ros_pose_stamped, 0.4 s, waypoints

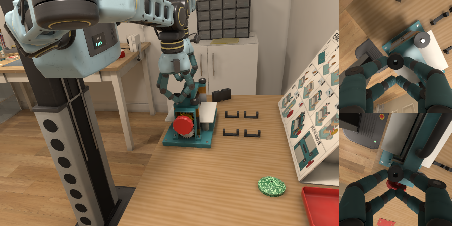R 372 -105 956, 0 0 -100, 92 39 0, 21, tips 19 -18 130, 19 19 131, -19 6 126, -19 -6 126. L 355 66 956, 0 0 -100, 81 -58 0, 20, tips 19 18 130, 19 -19 131, -19 -5 126, -19 7 127. Base. Camera 546 -757 1257, -26 85 -46, 96 24 -10
right_pose: {position: {x: 0.3724, y: -0.1054, z: 0.9565}, orientation: {x: -0.553, y: -0.833, z: -0.001, w: 0.003}}
right_gripper: {position: 0.0206}
right_thumb: {thumb_x: 0.0190, thumb_y: -0.0181, thumb_z: 0.1303}
right_index: {index_x: 0.0186, index_y: 0.0188, index_z: 0.1309}
right_middle: {middle_x: -0.0186, middle_y: 0.0058, middle_z: 0.1262}
right_ring: {ring_x: -0.0186, ring_y: -0.0064, ring_z: 0.1262}
left_pose: {position: {x: 0.3548, y: 0.0661, z: 0.9557}, orientation: {x: -0.890, y: -0.456, z: 0.000, w: 0.000}}
left_gripper: {position: 0.0205}
left_thumb: {thumb_x: 0.0185, thumb_y: 0.0181, thumb_z: 0.1304}
left_index: {index_x: 0.0186, index_y: -0.0185, index_z: 0.1311}
left_middle: {middle_x: -0.0186, middle_y: -0.0053, middle_z: 0.1262}
left_ring: {ring_x: -0.0186, ring_y: 0.0072, ring_z: 0.1267}
base: {forward: 0.0000, left: 0.0000, turn_left: 0.000}

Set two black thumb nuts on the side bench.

right_pose: {position: {x: 0.3725, y: -0.1059, z: 0.9665}, orientation: {x: -0.554, y: -0.833, z: 0.000, w: 0.003}}
right_gripper: {position: 0.0055}
right_thumb: {thumb_x: 0.0190, thumb_y: -0.0048, thumb_z: 0.1252}
right_index: {index_x: 0.0186, index_y: -0.0022, index_z: 0.1220}
right_middle: {middle_x: -0.0186, middle_y: -0.0003, middle_z: 0.1231}
right_ring: {ring_x: -0.0186, ring_y: -0.0010, ring_z: 0.1234}
left_pose: {position: {x: 0.3546, y: 0.0661, z: 0.9654}, orientation: {x: -0.890, y: -0.455, z: 0.000, w: 0.001}}
left_gripper: {position: 0.0056}
left_thumb: {thumb_x: 0.0186, thumb_y: 0.0061, thumb_z: 0.1264}
left_index: {index_x: 0.0186, index_y: 0.0023, index_z: 0.1222}
left_middle: {middle_x: -0.0186, middle_y: 0.0003, middle_z: 0.1236}
left_ring: {ring_x: -0.0186, ring_y: 0.0023, ring_z: 0.1247}
base: {forward: 0.0000, left: -0.0002, turn_left: 0.000}
